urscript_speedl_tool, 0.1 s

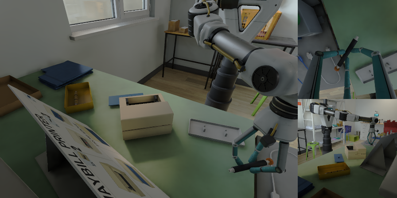R 301 409 244, 1 100 -3, -23 3 97, 23, tips 0 -14 199, 17 10 199, -18 9 199. Camera 455, 1 58 81, 100 -2 0

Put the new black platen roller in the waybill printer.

speedl(in_tool([0.093, 0.116, -0.209, 0.15, 0.00, 0.01]), a=5)
rq_move(243)
set_thumb([0.000, 0.000, 0.000])
set_index([0.000, 0.000, 0.000])
set_middle([0.000, 0.000, 0.000])
